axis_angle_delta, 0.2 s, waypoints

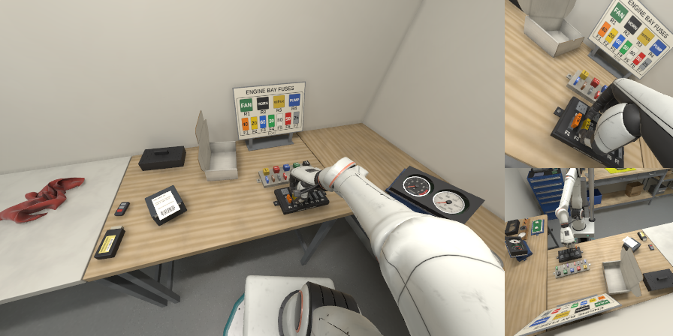R 447 -8 72, 1 1 -100, 97 26 1, 8, tips 22 50 176, 22 94 177, 9 64 89, -14 60 79, -31 60 72. Base. Camera 22 159 641, 72 2 -69, 3 -100 0

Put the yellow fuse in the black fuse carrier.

position: 0.0 0.0 -0.2; rotation: -0.25 0.94 0.23 0.3; gripper: 0.0; thumb: 0.2 1.2 -0.4; index: 0.2 -1.4 -0.4; middle: 0.0 0.0 0.0; ring: 0.0 0.0 0.0; little: 0.1 0.0 0.0
